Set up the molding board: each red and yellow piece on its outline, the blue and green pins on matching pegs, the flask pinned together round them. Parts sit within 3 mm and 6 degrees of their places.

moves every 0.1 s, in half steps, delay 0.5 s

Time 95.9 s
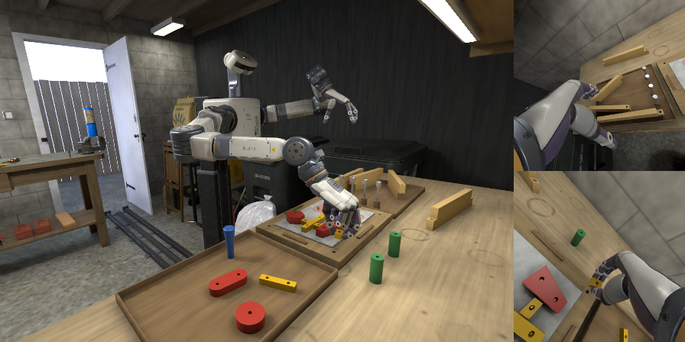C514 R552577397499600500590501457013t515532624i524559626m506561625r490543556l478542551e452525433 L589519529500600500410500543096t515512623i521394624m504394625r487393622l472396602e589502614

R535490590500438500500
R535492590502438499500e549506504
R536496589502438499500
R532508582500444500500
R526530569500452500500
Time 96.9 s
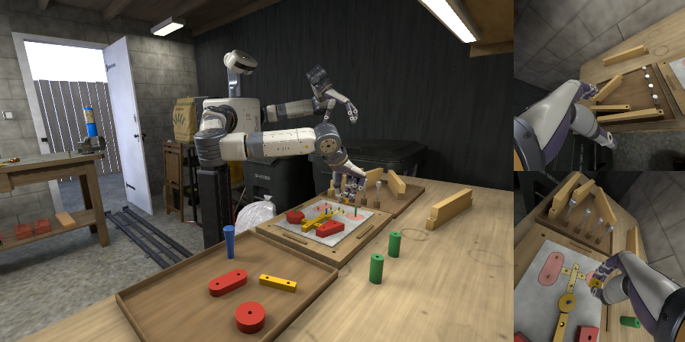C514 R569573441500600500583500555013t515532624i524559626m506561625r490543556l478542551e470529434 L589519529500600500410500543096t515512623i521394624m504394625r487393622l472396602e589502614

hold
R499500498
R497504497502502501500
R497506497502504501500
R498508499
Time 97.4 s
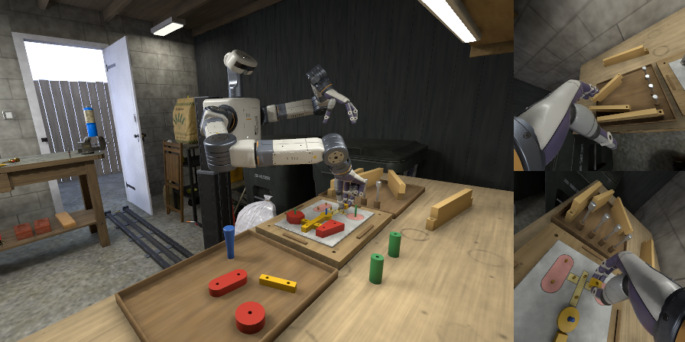C514 R571581447500600500574501567013t515532624i524559626m506561625r490543556l478542551e475534436 L589519529500600500410500543096t515512623i521394624m504394625r487393622l472396602e589502614

R500508500500502500500
R500510500
R500512500
R500512500
R500512500
R500510500
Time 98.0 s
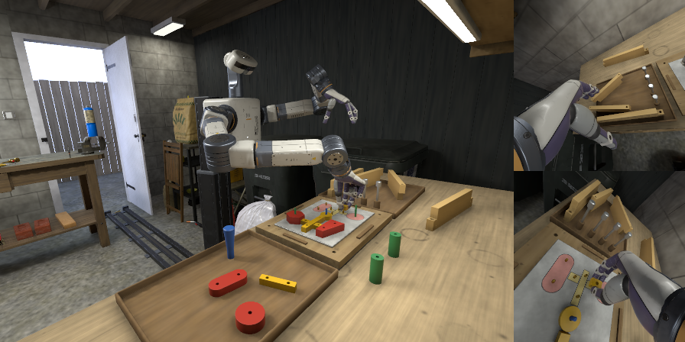C514 R571582446499600501576500565013t515532624i524559626m506561625r490543556l478542551e474534436 L589519529500600500410500543096t515512623i521394624m504394625r487393622l472396602e589502614

R498510501
hold
hold
R500504500
hold
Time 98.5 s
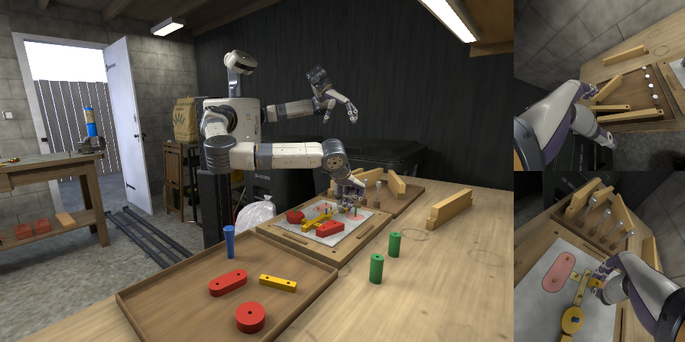C514 R571585446499600501576500565013t515532624i524559626m506561625r490543556l478542551e474535437 L589519529500600500410500543096t515512623i521394624m504394625r487393622l472396602e589502614

hold
Rt501510497i499494498m500495498
R500502500t501500500i500499500m500499500
R499500498t500498500i500502500m500502500
R499498498t500497500i500504500m500505500
R500488500t500491500i500513500m500511500r500499502l500499501
R498472499t500479500i500524499m500522500r500498506l501497503
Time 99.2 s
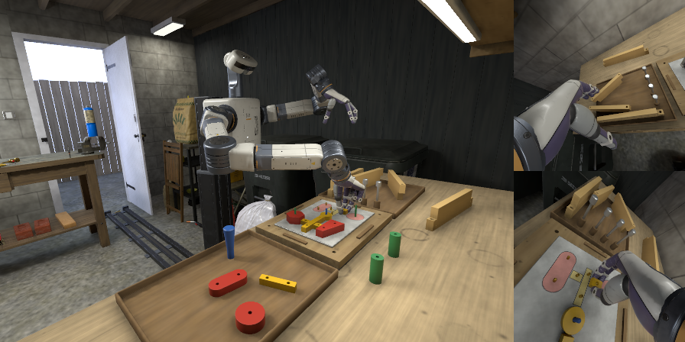C514 R571586447499600501576500565013t515532624i523559626m506561625r490543556l478542551e474535437 L589519529500600500410500543096t515512623i521394624m504394625r487393622l472396602e589502614

R494444493500504500500t500472500i500530499m500528500r500499504l501498505
R487426483500512500500t500479500i500520499r500497504l500499503
R469434457500532500500i500509500r500498504l500500502e449460484
R449460432500550500500l500500502
R437486414500560500500
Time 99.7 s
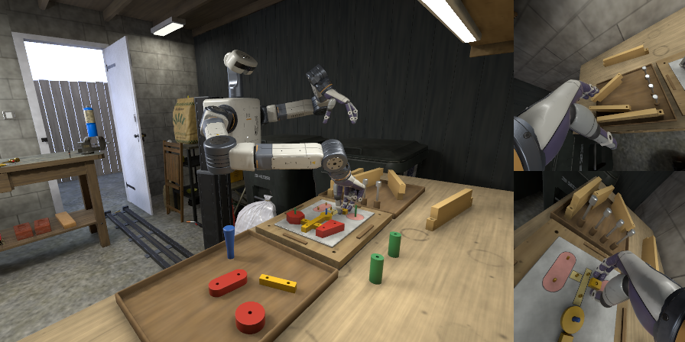C514 R571584446499600501576500565030t515524624i524569626m507570625r490542557l478541552e474535437 L589519529500600500410500543096t515512623i521394624m504394625r487393622l472396602e589502614

R434504411500562500500r500500502l501500502
R435512413500562500500r500501502
R435512413500564500500l500500502
R435512413500564500500
R434512411498562501500l500500501
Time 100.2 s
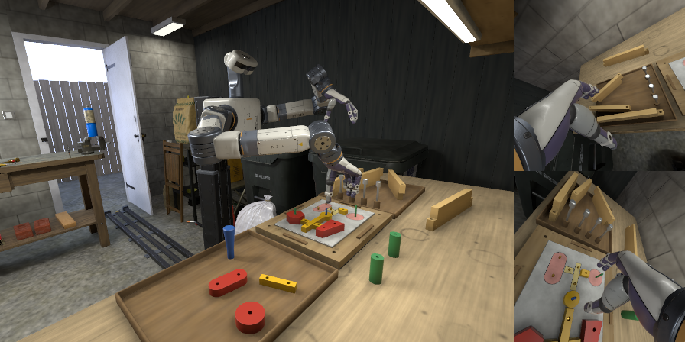C514 R563571436499600501590500543080t515499625i524594625m507594625r490539564l478539557e465528434 L589519529500600500410500543096t515512623i521394624m504394625r487393622l472396602e589502614

R434514411498562501500
R435514413498564501500
R435514413500564500500
R435512413500564500500
R434512411500564500500
